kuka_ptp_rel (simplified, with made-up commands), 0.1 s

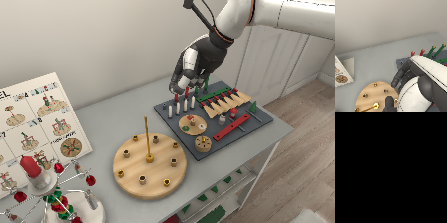R joints -1 -1 98 -1 70 20, 596 134 257, -11 65 -75, 79 -40 -46, 14, tips 24 42 155, 24 92 157, 8 62 106, -14 57 94, -30 55 85. Torso joints 395. Base. Camera 188 417 644, 61 -40 -68, -55 -84 1

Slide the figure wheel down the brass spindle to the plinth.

PTP_REL {A1 -1.24, A2 -0.96, A3 1.25, A4 -4.03, A5 -1.86, A6 5.74}
GRIP(13.3)
